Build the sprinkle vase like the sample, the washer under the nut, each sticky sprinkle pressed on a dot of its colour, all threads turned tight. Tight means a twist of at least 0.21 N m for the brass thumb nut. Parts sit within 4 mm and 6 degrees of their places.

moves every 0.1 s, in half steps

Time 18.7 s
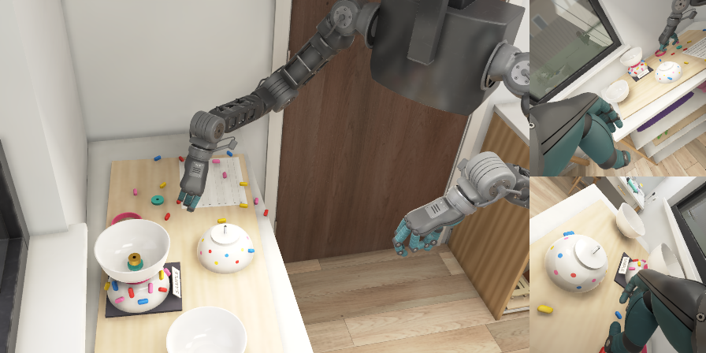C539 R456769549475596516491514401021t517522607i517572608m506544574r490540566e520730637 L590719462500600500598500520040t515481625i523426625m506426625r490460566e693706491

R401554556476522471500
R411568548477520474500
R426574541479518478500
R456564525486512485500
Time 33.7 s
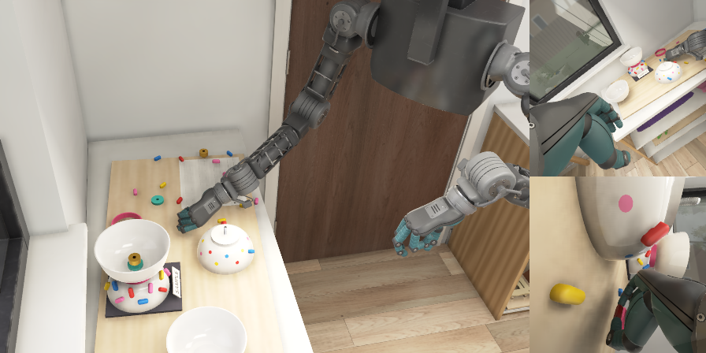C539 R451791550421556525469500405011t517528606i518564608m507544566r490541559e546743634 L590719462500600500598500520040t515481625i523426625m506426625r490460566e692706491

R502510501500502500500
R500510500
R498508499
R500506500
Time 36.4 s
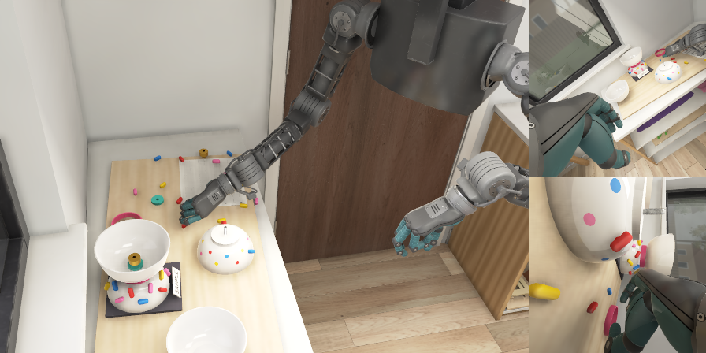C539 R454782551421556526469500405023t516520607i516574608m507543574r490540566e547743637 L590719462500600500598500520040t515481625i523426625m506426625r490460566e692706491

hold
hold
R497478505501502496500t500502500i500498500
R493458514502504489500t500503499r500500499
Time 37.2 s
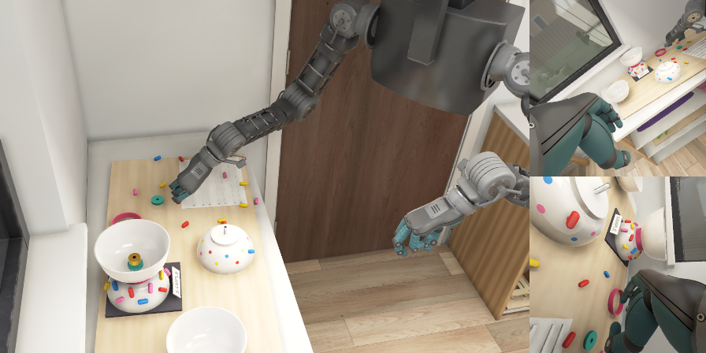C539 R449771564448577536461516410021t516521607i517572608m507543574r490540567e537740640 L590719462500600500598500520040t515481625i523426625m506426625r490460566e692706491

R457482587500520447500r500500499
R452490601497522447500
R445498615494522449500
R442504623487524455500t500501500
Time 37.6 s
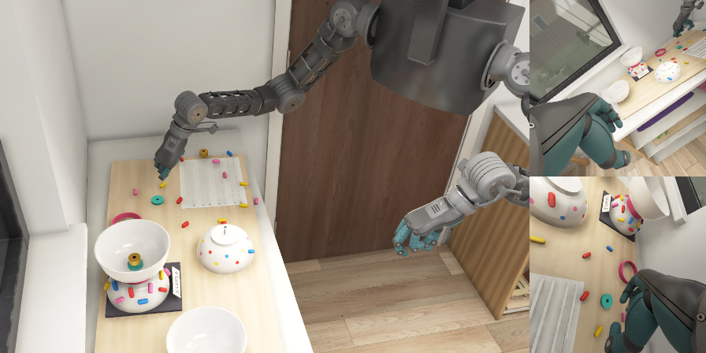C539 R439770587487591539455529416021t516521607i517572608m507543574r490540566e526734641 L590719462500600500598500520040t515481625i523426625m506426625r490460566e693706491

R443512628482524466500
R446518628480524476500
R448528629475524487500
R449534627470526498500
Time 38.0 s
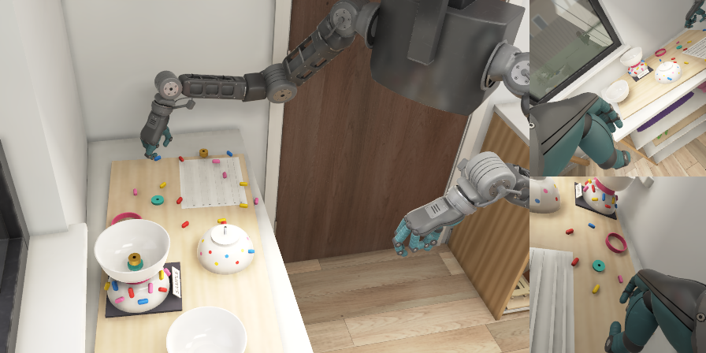C539 R429773611507597525446524419021t516522607i517572608m507543574r490540566e521729648 L590719462500600500598500520040t515481625i523426625m506426625r490460566e693706491

R454550619466528511500e519508525
R462560605466528518500
R481558567475518515500
R491542530488508511500
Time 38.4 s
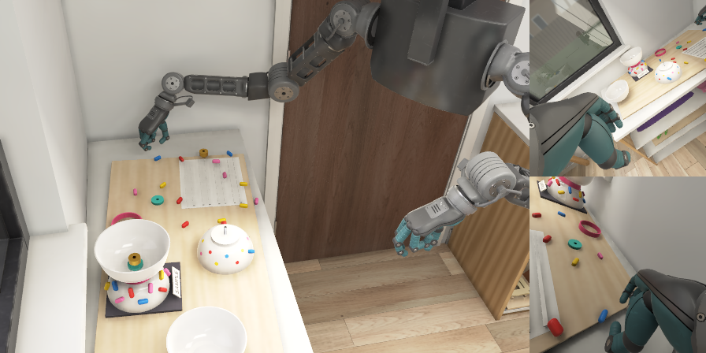C539 R421786632500600499431500428020t516522607i517572608m507543574r490540566e524730652 L590719462500600500598500520040t515481625i523426625m506426625r490460566e692706491

R495522507 L498500499
hold
hold
hold
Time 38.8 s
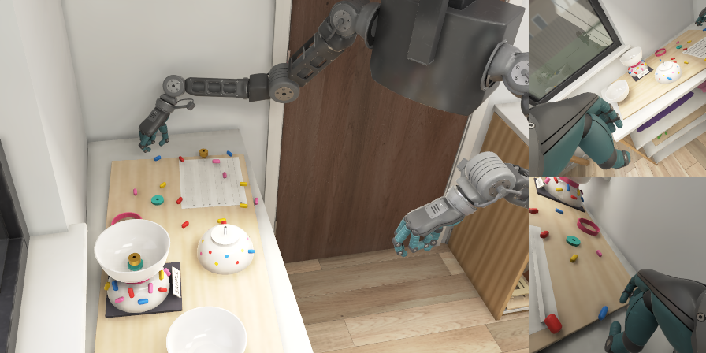C539 R421788632499600499430498428020t516522607i517572608m507543574r490540566e525731652 L590719462500600500598500520040t515481625i523426625m506426625r490460566e692706491

R505514489500502500500
R509526480
R509530480
R504528488
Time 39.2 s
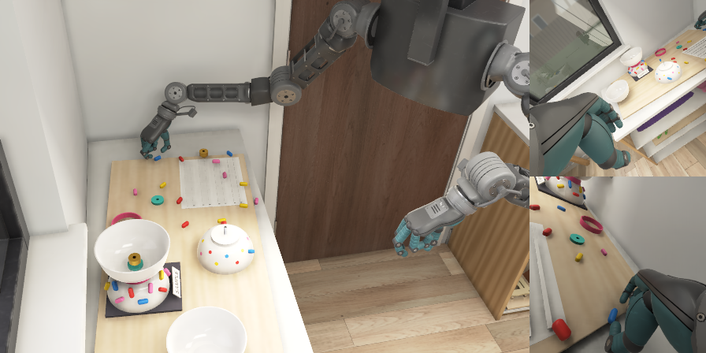C539 R422792629499600499430498429020t516522607i517572608m507543574r490540566e526732651 L590719462500600500598500520040t515481625i523426625m506426625r490460566e692706491

R501522496
R501514498502500501500
R500508500
R500506500
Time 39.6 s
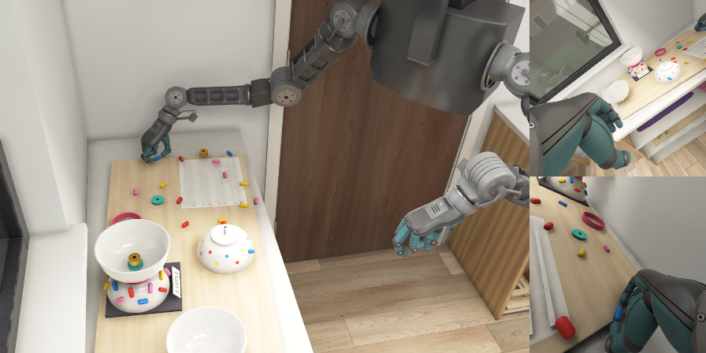C539 R422796629498600499430498429020t516522607i517572608m507543574r490540566e526732650 L590719462500600500598500520040t515481625i523426625m506426625r490460566e692706491

hold
hold
R500500500498500499500
hold
hold
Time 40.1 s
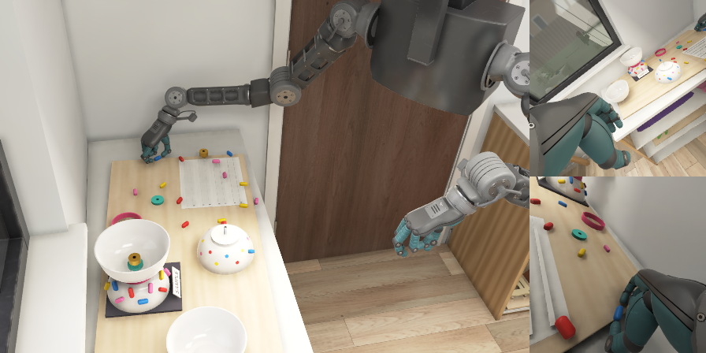C539 R422796629499600499430498429020t516522607i517572608m507543574r490540566e526732650 L590719462500600500598500520040t515481625i523426625m506426625r490460566e692706491

hold
R499502502
R499504502
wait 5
R503504499i500500501
hold
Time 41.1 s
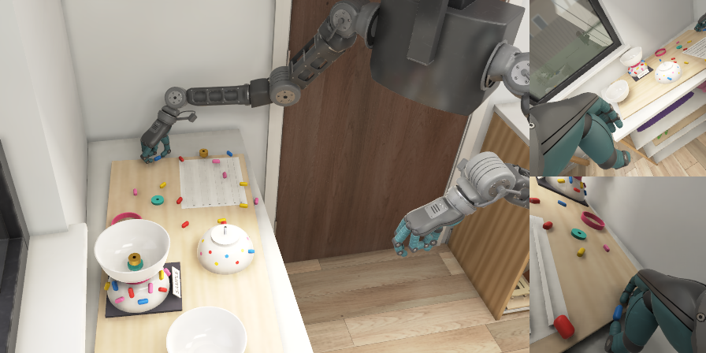C539 R422796629498600499430498429020t516522607i517572607m507543574r490540566e526732650 L590719462500600500598500520040t515481625i523426625m506426625r490460566e692706491

hold
Rt501505500i501495501
hold
R504502498i501495500
Ri500495500
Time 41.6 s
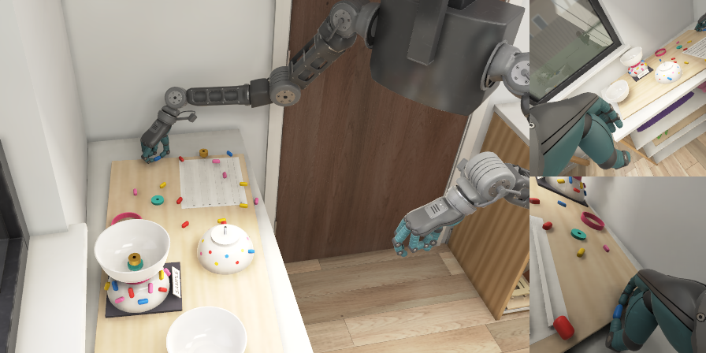C539 R422796629498600498429498429014t517526607i518568608m507543574r490540566e526732649 L590719462500600500598500520040t515481625i523426625m506426625r490460566e692706491

R503498499t500501500i500495500
R502496501t500497500i500499500
Rt500500499i500499499m500500498r500500499
R500494500i500500499m500500497r500500497
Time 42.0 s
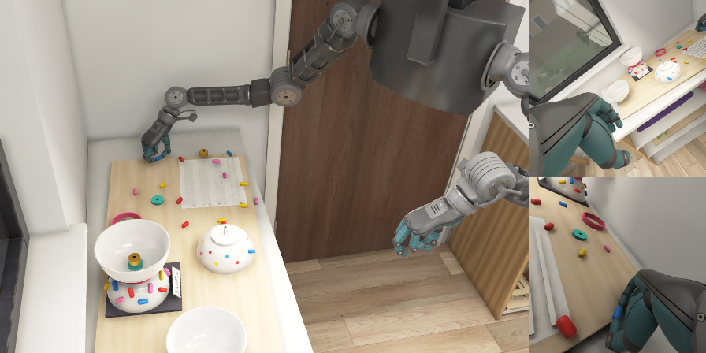C539 R423796629499600499430498429014t517525607i518565608m507543574r490540566e526732650 L590719462500600500598500520040t515481625i523426625m506426625r490460566e692706491

R498490499t500503499i500497499m500500497
R500488500m500500497r500500497
R499490502m500500497r500501498
Rr500501498
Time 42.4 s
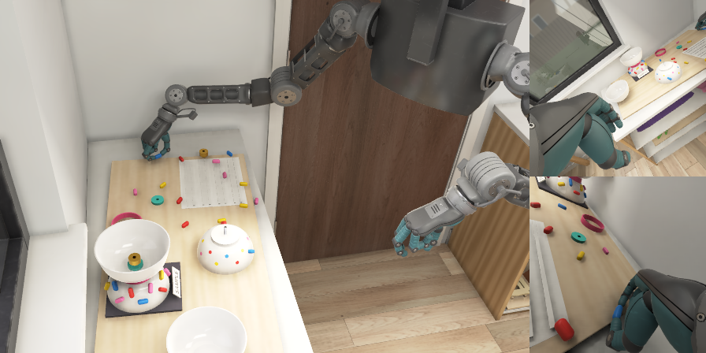C539 R423794628499600499430498429012t517527606i518564607m507544570r490540562e526732650 L590719462500600500598500520040t515481625i523426625m506426625r490460566e692706491

R500500500
hold
R501496498498500499500
R505476493497500498500
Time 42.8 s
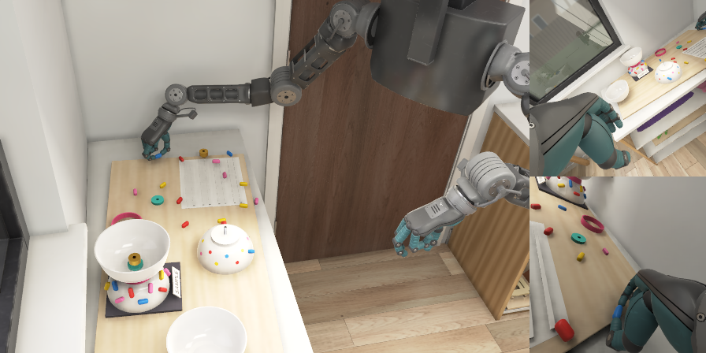C539 R423793628499600498430498429011t517527606i518564608m507544568r490541561e526732650 L590719462500600500598500520040t515481625i523426625m506426625r490460566e692706491

R511454484493502495500
R527446458481506485500
R543446430468510476500
R553458413464512471500
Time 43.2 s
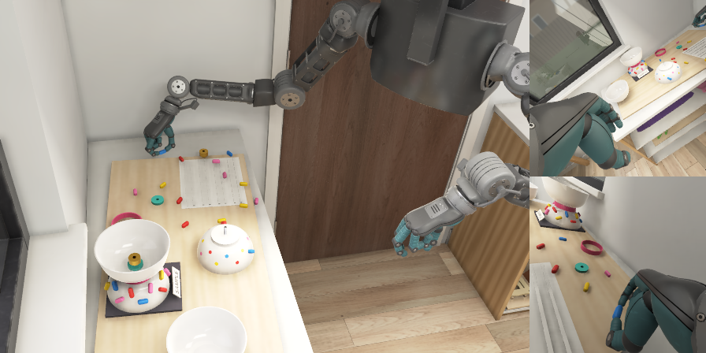C539 R430781616511598481425496434011t517527606i518564608m507544568r490541561e530735649 L590719462500600500598500520040t515481625i523426625m506426625r490460566e692706491

R559476404464512471500
R560488403466512472500e534524448
R561494404466512472500
R560500403465510473500
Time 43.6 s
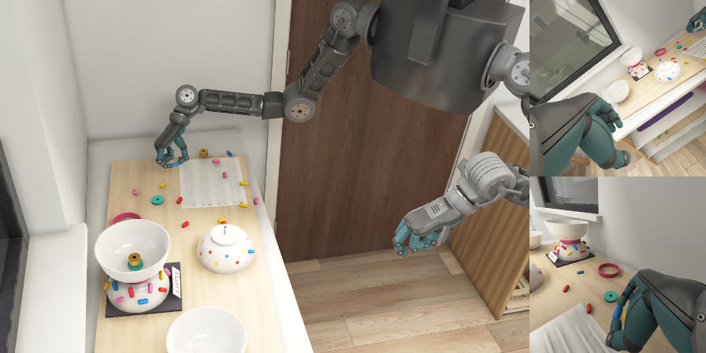C539 R444778594528585455419496442011t517527606i518564608m507544568r490541561e537740639 L590719462500600500598500520040t515481625i523426625m506426625r490460566e692706491

R560504403467510475500e541516475
R561506401467510475500e539512507
R561510401468510473500e536510525
R561512401468510473500e530508528
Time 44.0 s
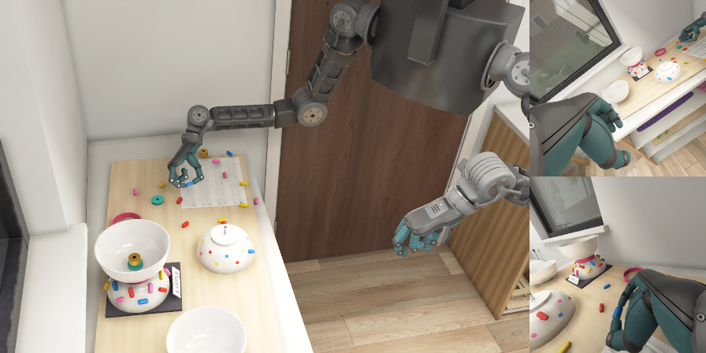C539 R458779571539565435414500449011t517527606i518564608m507544568r490541561e545743638 L590719462500600500598500520040t515481625i523426625m506426625r490460566e692706491

R562516399468510476500e525506524
R562520399468510476500e519502518
R557524406470510477500e512502508
R540520431481508485500e505500503
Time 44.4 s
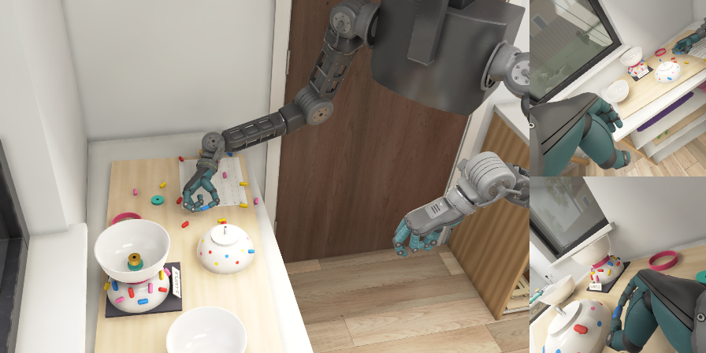C539 R471783550543542420411505455011t517527606i518564608m507544568r490541561e549743641 L590719462500600500598500520040t515481625i523426625m506426625r490460566e692706491

R524516458492504494500e502500497
R510508482
hold
hold
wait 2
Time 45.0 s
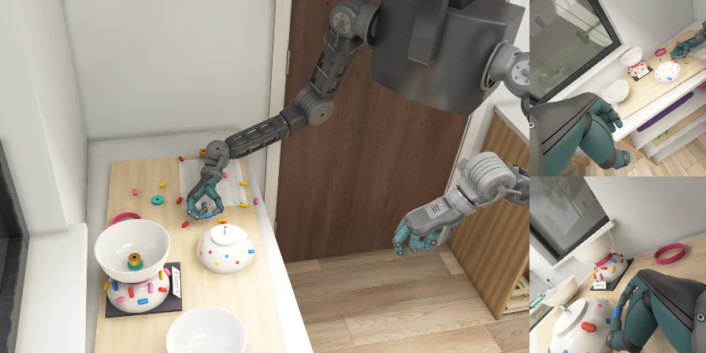C539 R473784547542540419410505456011t517527606i518564608m507544568r490541561e550743641 L590719462500600500598500520040t515481625i523426625m506426625r490460566e692706491

hold
R499498502
hold
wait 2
R506508485502500501500
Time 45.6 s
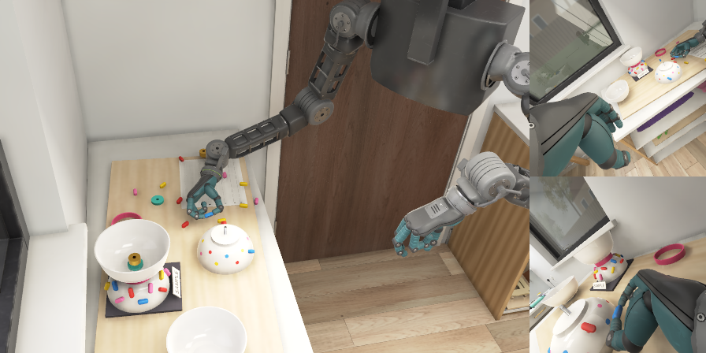C539 R473784547542540419410505456011t517527606i518564608m507544568r490541561e550743641 L590719462500600500598500520040t515481625i523426625m506426625r490460566e692706491

R512516469506500502500e493500495
R517518465e489498502
R514516473503500502500e494498498
R512514479e500500490
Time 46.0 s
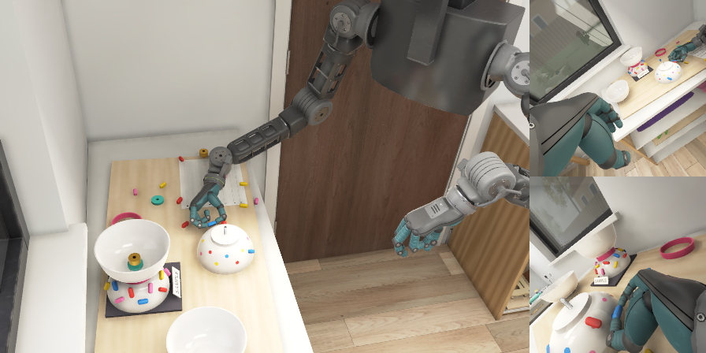C539 R475787541542543420410505456011t517527606i518564608m507544568r490541561e548743640 L590719462500600500598500520040t515481625i523426625m506426625r490460566e692706491

R508508481
R505504489
R503504495
R503504495
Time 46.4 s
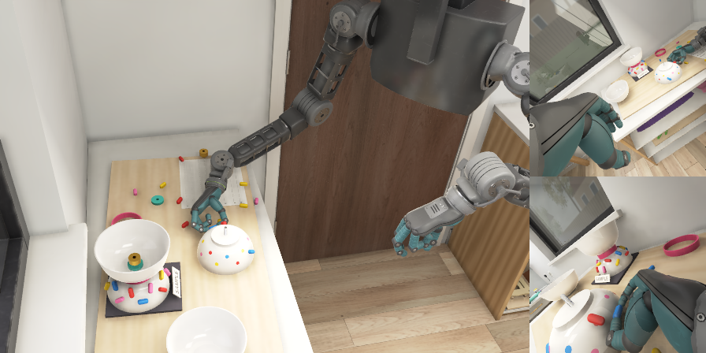C539 R476788539541544420410505456011t517527606i518564607m507544568r490541561e548743639 L590719462500600500598500520040t515481625i523426625m506426625r490460566e692706491

hold
hold
hold
hold
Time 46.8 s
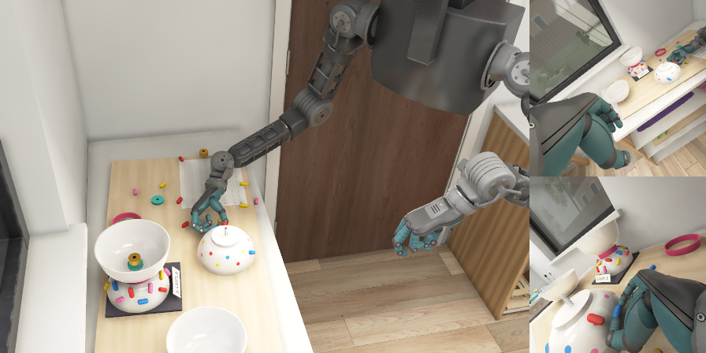C539 R477788538542544420410505456011t518527606i518564607m507544568r490541561e548743638 L590719462500600500598500520040t515481625i523426625m506426625r490460566e692706491

hold
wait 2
R501502503i500498499
R499500504t499500500i500499500
R498498506t500498500i500502500
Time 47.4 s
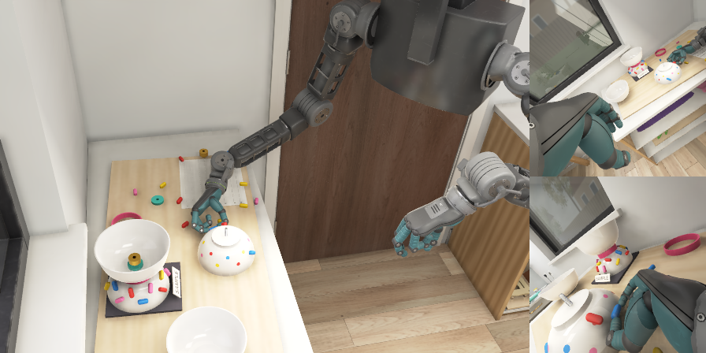C539 R476789538542544420410505456011t517527606i518565608m507544568r490541561e548743639 L590719462500600500598500520040t515481625i523426625m506426625r490460566e692706491

R497496508t500495501i500504500
R495494511t500495500i499507499m500500501r500500501
R490492518i499506500m500500503r500499503
R480486530502500501500m500500504r500499504
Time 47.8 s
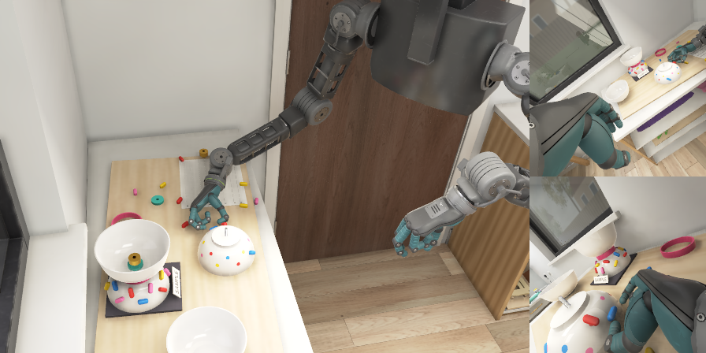C539 R475787542542544420410505456020t517522606i517572607m507543570r490541563e548743640 L590719462500600500598500520040t515481625i523426625m506426625r490460566e692706491

R467480545506502502500m500500504
R445474562517504507500r500500502
R429470575530504513500
R416468576537506516500r500500501
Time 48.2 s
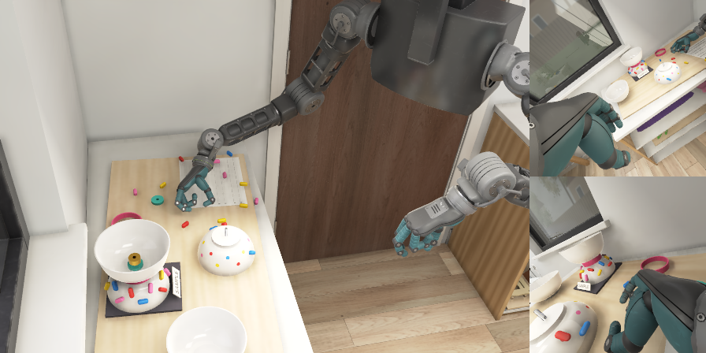C539 R464783554537555426409505459020t517522606i517572607m507543573r490540565e542740650 L590719462500600500598500520040t515481625i523426625m506426625r490460566e692706491

R410474571542508517500
R409480566544508518500m500500501
R408482563545508519500
R408488560547508520500
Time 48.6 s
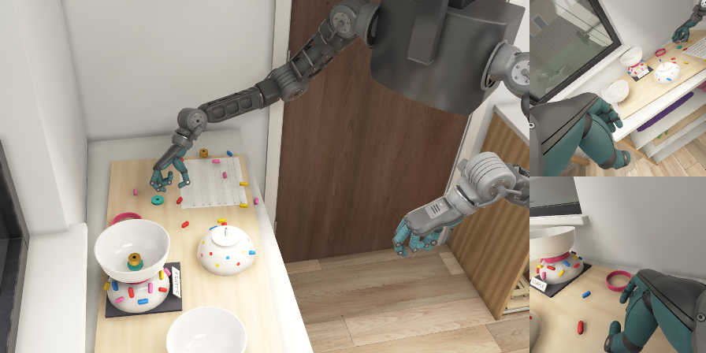C539 R444779570524581446406505466020t517522606i517572607m507543574r490540566e529732656 L590719462500600500598500520040t515481625i523426625m506426625r490460566e692706491

R408494556548508518500
R412502551547510520500
R416510549547510520500
R424528543547508520500
